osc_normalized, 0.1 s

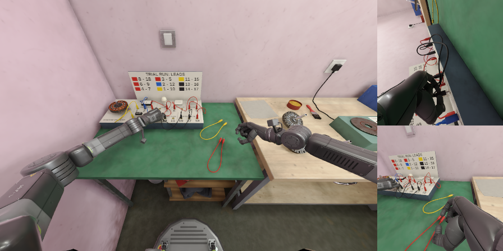R 460 -231 989, 2 67 -74, 100 -3 0, 12, tips 17 28 106, 18 66 108, 6 43 74, -10 40 66, -22 39 60. L 696 206 935, 89 20 -40, -25 97 -7, 0, tips 17 -38 106, 18 -59 107, 7 -45 63, -10 -43 56, -22 -42 51. Base. Head 0 45. Camera 74 -1 1458, 70 0 -71, 0 -100 0

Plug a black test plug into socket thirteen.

[0.000, 0.000, 0.000, 0.000, 0.000, 0.000, 0.75, 0.000, 0.000, 0.000, 0.000, 0.000, 0.000, 0.000, 0.000, 0.000, 0.000, 0.000, 0.000, 0.000, 0.000, 0.000, -0.003, 0.004, -0.023, 0.000, 0.000, 0.000, 1.00, 0.004, -0.016, -0.016, 0.002, 0.016, -0.013, 0.000, 0.000, 0.000, 0.000, 0.000, 0.000, 0.000, 0.000, 0.000, 0.000, 0.000, 0.000, 0.000, 0.000]
